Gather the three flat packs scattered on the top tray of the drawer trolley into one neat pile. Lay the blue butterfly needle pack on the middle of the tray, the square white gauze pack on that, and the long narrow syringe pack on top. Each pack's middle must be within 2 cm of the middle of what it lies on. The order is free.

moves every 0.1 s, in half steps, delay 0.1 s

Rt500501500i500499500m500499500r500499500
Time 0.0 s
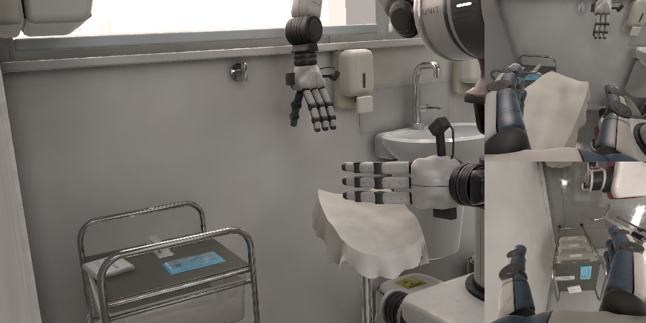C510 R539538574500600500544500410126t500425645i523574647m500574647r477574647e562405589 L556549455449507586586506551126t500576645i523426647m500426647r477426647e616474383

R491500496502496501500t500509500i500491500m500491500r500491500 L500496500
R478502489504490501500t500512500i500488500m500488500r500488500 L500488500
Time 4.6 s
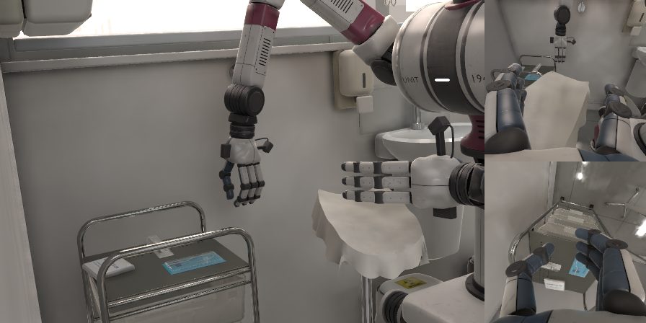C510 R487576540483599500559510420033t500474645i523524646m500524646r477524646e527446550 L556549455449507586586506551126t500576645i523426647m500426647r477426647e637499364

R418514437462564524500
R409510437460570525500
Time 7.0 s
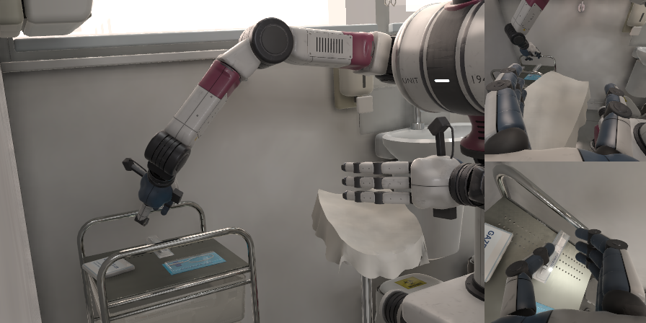C510 R439580535469572562552458575033t500474645i523524646m500524646r477524646e513488527 L556549455449507586586506551126t500576645i523426647m500426647r477426647e637499364

R515504484487524506500e501506496
R508506490490514503500
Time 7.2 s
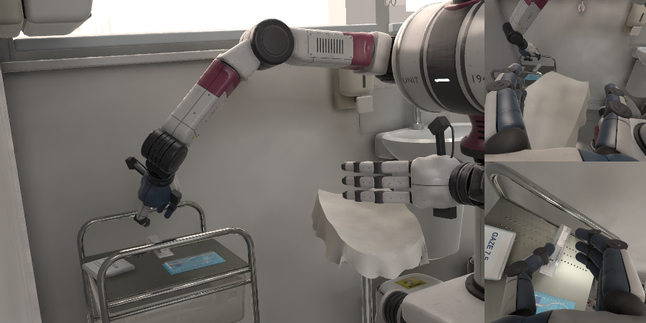C510 R441580533473574561559463571033t500474645i523524646m500524646r477524646e513489527 L556548455449507586586506551126t500576645i523426647m500426647r477426647e637499364

R501504496496506500500
R501500498
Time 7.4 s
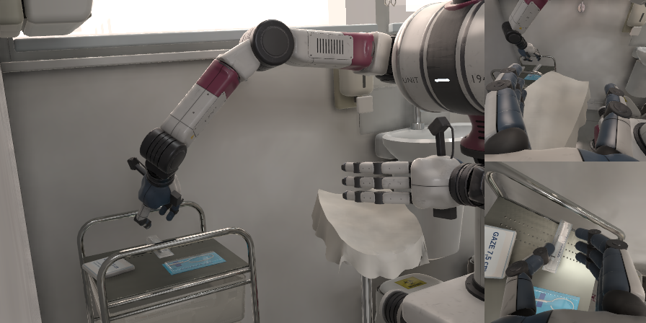C510 R441581532474575560562465570033t500474645i523524646m500524646r477524646e513489527 L556549455449507586586506551126t500576645i523426647m500426647r477426647e637499364

hold
hold
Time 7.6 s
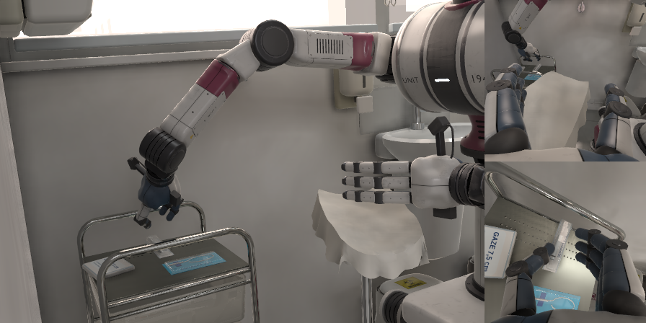C510 R442581532474575560562465570033t500474645i523524646m500524646r477524646e513489527 L556548455449507586586506551126t500576645i523426647m500426647r477426647e637499364

R499502502
R497514507
R493530512
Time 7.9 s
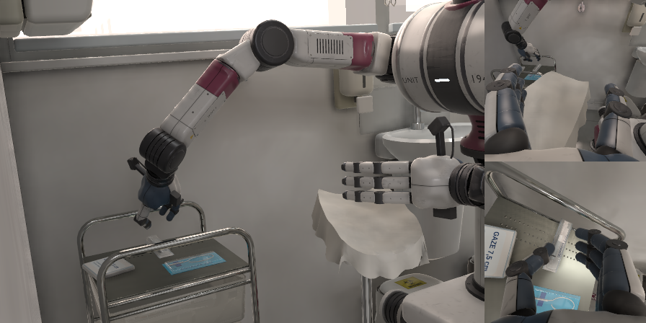C510 R442581532474575560561464570033t500474645i523524646m500524646r477524646e512490527 L556548455449507586586506551126t500576645i523426647m500426647r477426647e637499364

R491546516
R490550515
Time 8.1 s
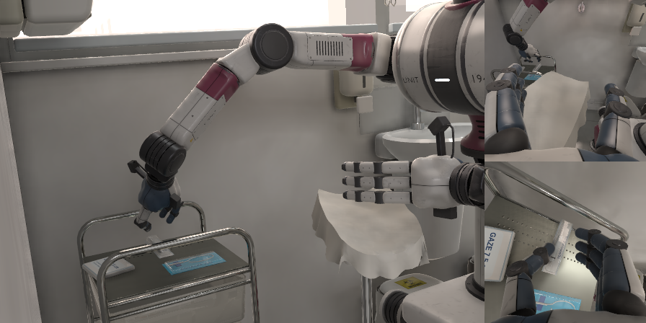C510 R441585534474575561561464570033t500474645i523524646m500524646r477524646e512494528 L556549455449507586586506551126t500576645i523426647m500426647r477426647e637499364

R493544512
R494534509
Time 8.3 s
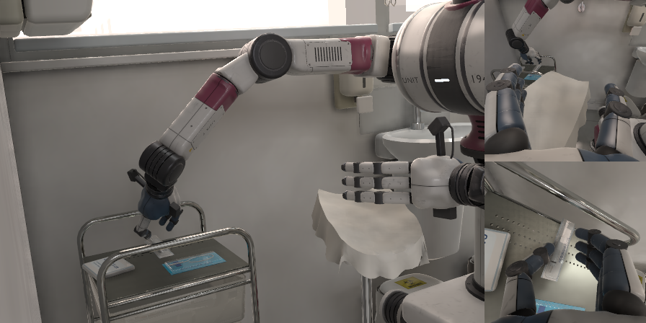C510 R440591535475575561561464570033t500474645i523524646m500524646r477524646e511499528 L556549455449507586586506551126t500576645i523426647m500426647r477426647e637499364

R498524506
R499518504
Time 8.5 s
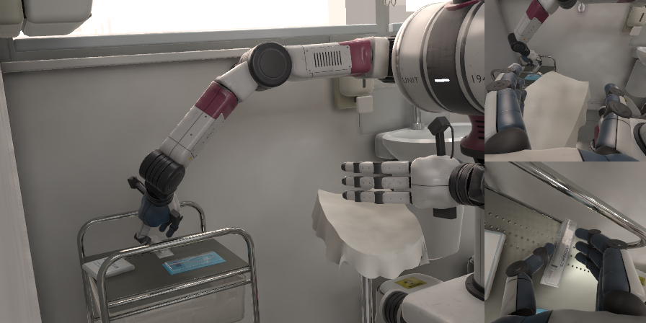C510 R439594536475575561561464570033t500474645i523524646m500524646r477524646e511502529 L556548455449507586586506551126t500576645i523426647m500426647r477426647e637499364

hold
hold
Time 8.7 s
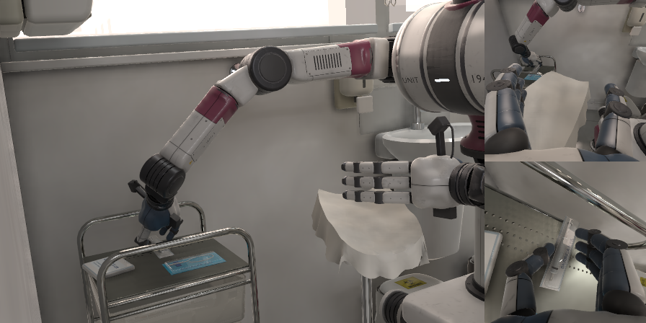C510 R439595536474575561561464570033t500474645i523524646m500524646r477524646e511503529 L556548455449507586586506551126t500576645i523426647m500426647r477426647e637499364

R500500500
hold
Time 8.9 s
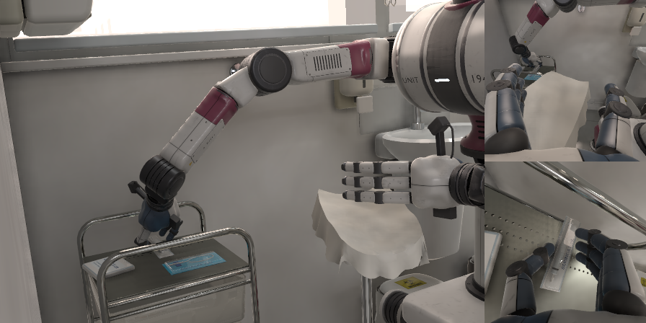C510 R439595536474575561561464570033t500474645i523524646m500524646r477524646e511503529 L556549455449507586586506551126t500576645i523426647m500426647r477426647e637499364

Rt500504500i500496500m500496500r500496500
Rt500508500i500493500m500493500r500493500
Rt500504499i500498500m500498500r500498500
Rt500503500i500498500m500498500r500498500
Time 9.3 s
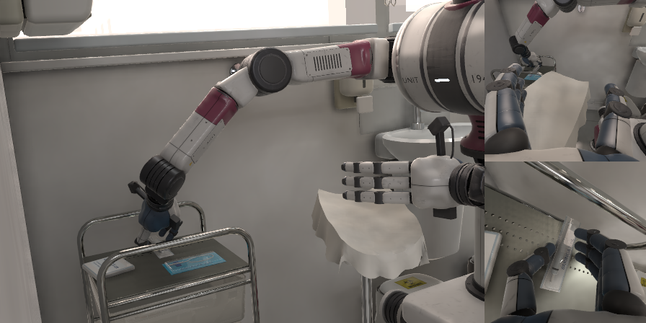C510 R439595536474575561561464570025t500478645i523520646m500520646r477520646e511503529 L556549455449507586586506551126t500576645i523426647m500426647r477426647e637499364

Rt500505500i500495500m500495500r500495500
Rt500504500i500495500m500495500r500495500
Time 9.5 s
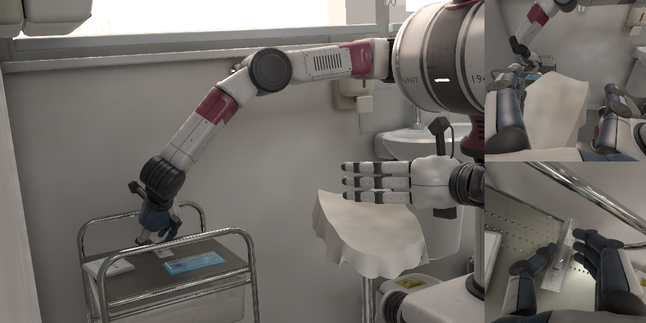C510 R439595536474575561561464570024t500479645i523520646m500520646r477520646e511503529 L556549455449507586586506551126t500576645i523426647m500426647r477426647e637499364

Rt500504500i500495500m500495500r500495500
Rt500501500i500501500m500501500r500500499
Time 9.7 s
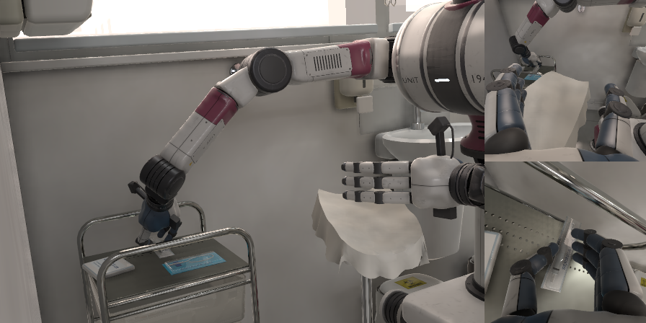C510 R439595536474575561561464570018t500481645i523516647m500516647r477518647e511503529 L556549455449507586586506551126t500576645i523426647m500426647r477426647e637499364

Rt500504498i500500499m500500499r500498498
hold
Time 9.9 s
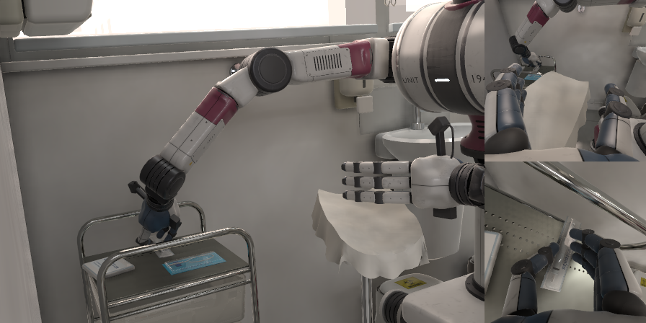C510 R439595536474575561561464570017t500481645i523516647m500516646r477518647e511503529 L556549455449507586586506551126t500576645i523426647m500426647r477426647e637499364

R500498500t500506498i500498499m500498499r500496499
R500490500t500504499r500495500
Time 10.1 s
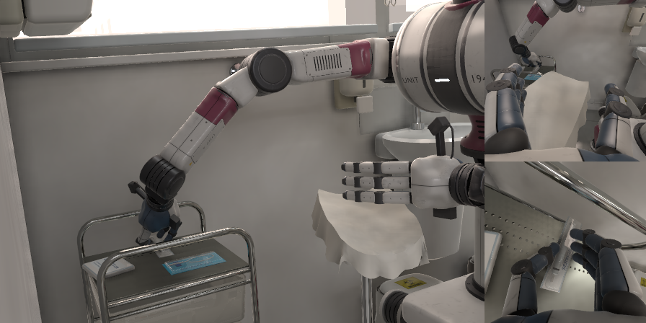C510 R439595536474575561561464570015t500483644i523516646m500516646r477518646e511503529 L556549455449507586586506551126t500576645i523426647m500426647r477426647e637499364

R500480500
R500472500
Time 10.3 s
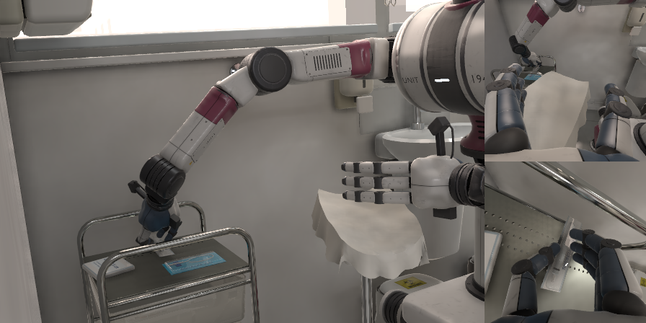C510 R439594536474575561561464570014t500484644i523515646m500515646r477519647e511501529 L556549455449507586586506551126t500576645i523426647m500426647r477426647e637499364

R500472500r500494498
R500482500
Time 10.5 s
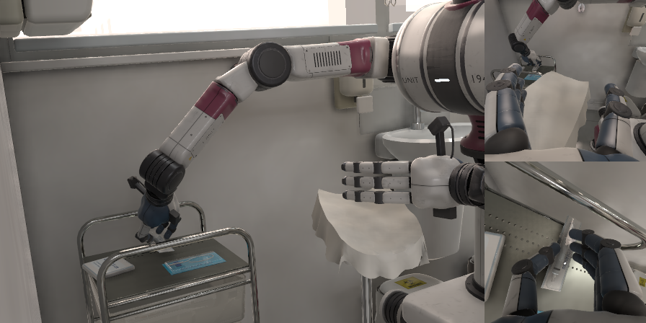C510 R439591536474575560561464571014t500483644i523515645m500515645r477518647e511498529 L556548455449507586586506551126t500576645i523426647m500426647r477426647e637499364

hold
hold
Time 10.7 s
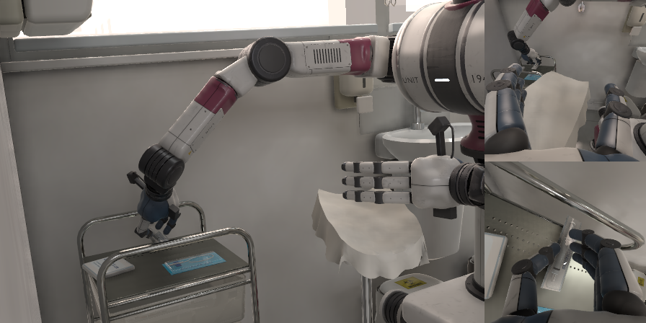C510 R439590536474575560561464570014t500483644i523515645m500515645r477518647e511497529 L556549455449507586586506551126t500576645i523426647m500426647r477426647e637499364

hold
R496498494500492500500
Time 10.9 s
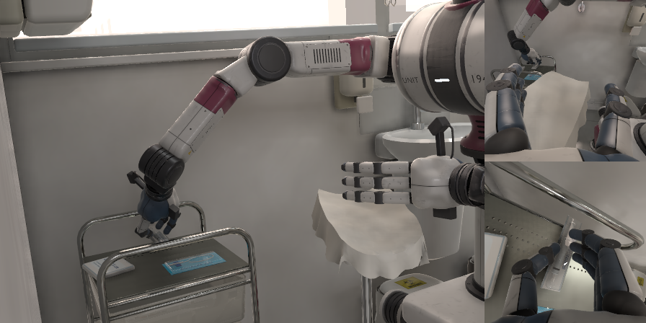C510 R439590536474575561561464570014t500483644i523515645m500515645r477518647e511497529 L556549455449507586586506551126t500576645i523426647m500426647r477426647e637499364

R492496488500480500500
R488494482500468500500e506468490
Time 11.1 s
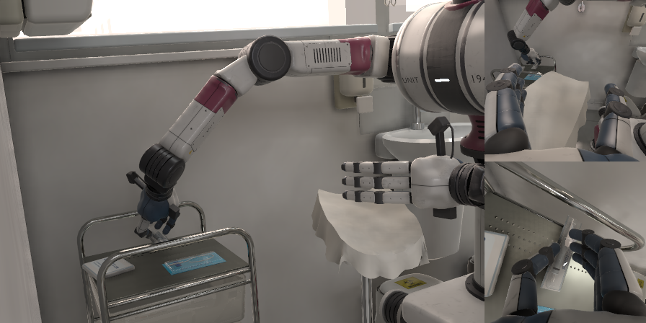C510 R438589535470575559557464574014t500483644i523515645m500515645r477518647e511496529 L556549455449507586586506551126t500576645i523426647m500426647r477426647e637499364

R486492477500460500500
R483492472500454500500
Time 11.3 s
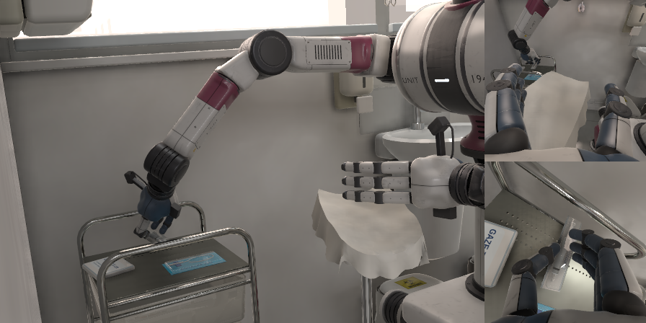C510 R437589533462575554545464582014t500483644i523515645m500515645r477518647e512492528 L556549455449507586586506551126t500576645i523426647m500426647r477426647e637499364

R483492472500452500500
R483492474500452500500
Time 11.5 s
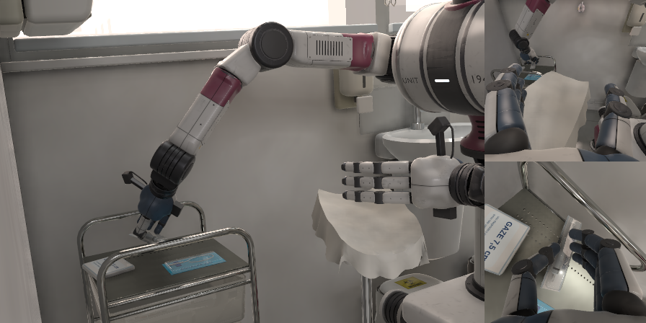C510 R434588530453575547530464588014t500483644i523515645m500515645r477518647e513488527 L556548455449507586586506551126t500576645i523426647m500426647r477426647e637499364

R483492474500452500500
R481494473500452500500
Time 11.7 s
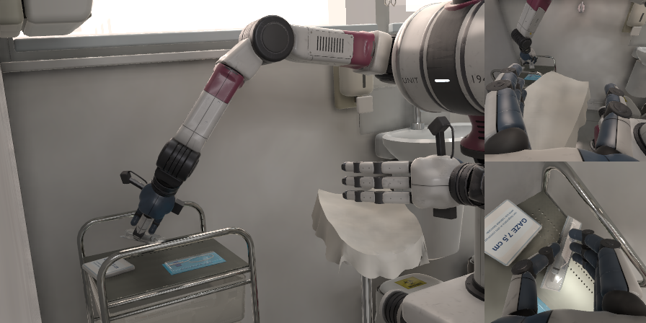C510 R432587527446575538514464592014t500483644i523515645m500515645r477518647e513485527 L556549455449507586586506551126t500576645i523426647m500426647r477426647e637499364

R480494475498452499500
R482496475498452499500e506482496
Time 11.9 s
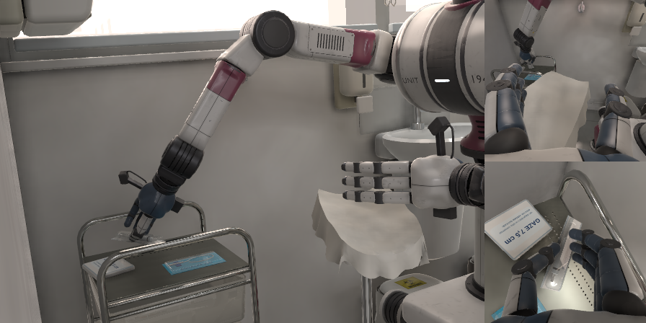C510 R430586524440575528498464593014t500483644i523515645m500515645r477518647e513483528 L556549455449507586586506551126t500576645i523426647m500426647r477426647e637499364

R482496475499452502500e508488490
R483498474499450502500
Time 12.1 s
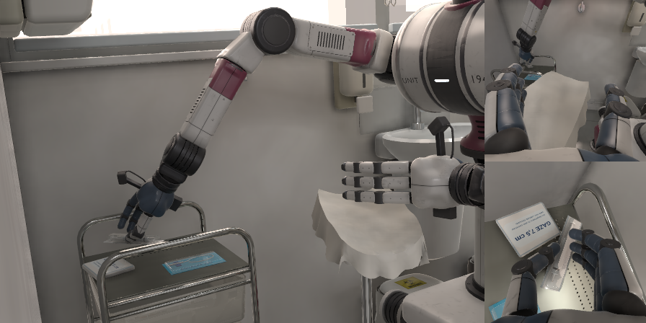C510 R428586521436575516481464591014t500483644i523515645m500515645r477518647e514481527 L556549455449507586586506551126t500576645i523426647m500426647r477426647e637499364

R483500474500450500500
R482502475499452497500
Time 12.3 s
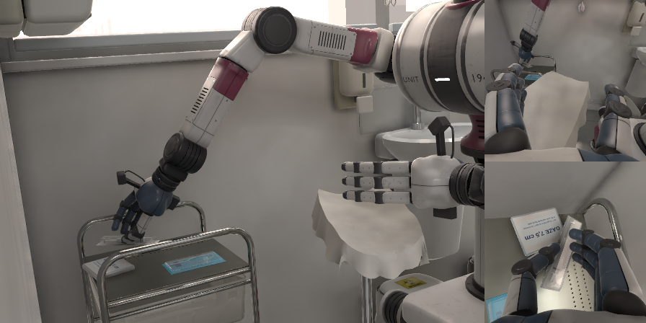C510 R426586518434575505465464586014t500483644i523515645m500515645r477518647e514481528 L556549455449507586586506551126t500576645i523426647m500426647r477426647e637499364

R481502473498452499500
R480500475499452502500
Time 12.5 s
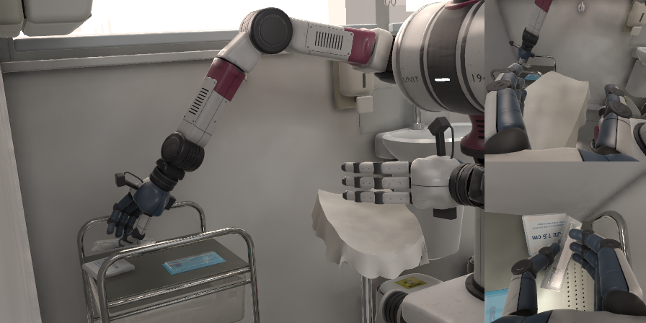C510 R425586515435576493450464579014t500483644i523515645m500515645r477518647e511482535 L556549455449507586586506551126t500576645i523426647m500426647r477426647e637499364

R477500476499450502500
R477504476498450499500
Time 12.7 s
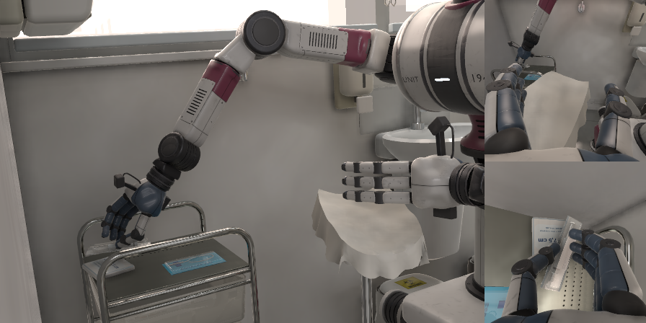C510 R423587512437576482437464569014t500483644i523515645m500515645r477518647e509484543 L556548455449507586586506551126t500576645i523426647m500426647r477426647e637499364

R478508478497454501500
R483514483497462501500
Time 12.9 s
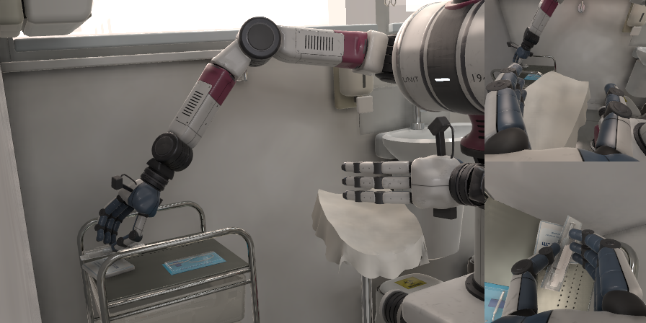C510 R421588509442576471426464557014t500483644i523515645m500515645r477518647e507488548 L556549455449507586586506551126t500576645i523426647m500426647r477426647e637499364

R486520488497474501500
R491522494499486502500
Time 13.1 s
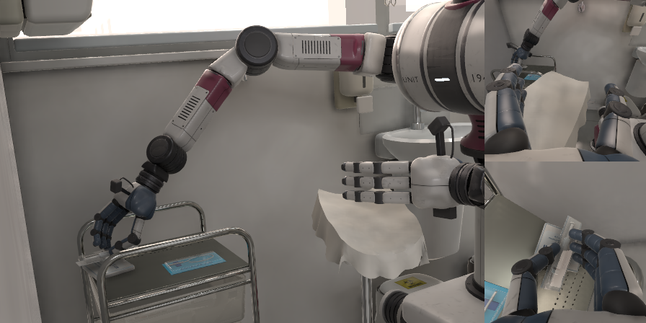C510 R419590507445576465420465549014t500483644i523515645m500515645r477518647e507493551 L556549455449507586586506551126t500576645i523426647m500426647r477426647e637499364

R496520499
R497510501
